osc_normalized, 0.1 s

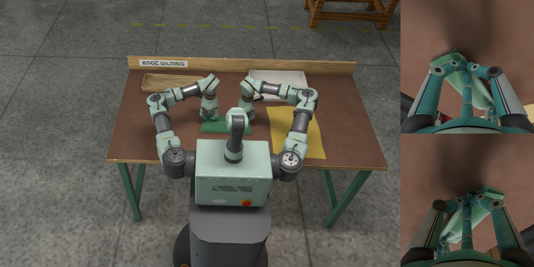R 520 -101 40, 0 0 -100, -100 4 0, 4, tips 0 -7 146, 10 7 145, -11 6 142. L 527 87 42, 0 0 -100, 100 -4 0, 5, tips 0 6 145, 10 -7 145, -12 -7 142. Base. Camera -698 104 1360, 64 2 -77, 3 -100 1

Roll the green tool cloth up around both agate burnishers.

[0.000, 0.000, 0.006, 0.000, 0.000, 0.000, 0.42, 0.000, -0.008, -0.006, 0.015, 0.011, 0.000, -0.015, 0.011, -0.003, 0.000, 0.000, 0.006, 0.000, 0.000, 0.000, 0.37, 0.000, 0.011, -0.005, 0.012, -0.011, 0.001, -0.017, -0.006, 0.005, 0.000, 0.000, 0.000]
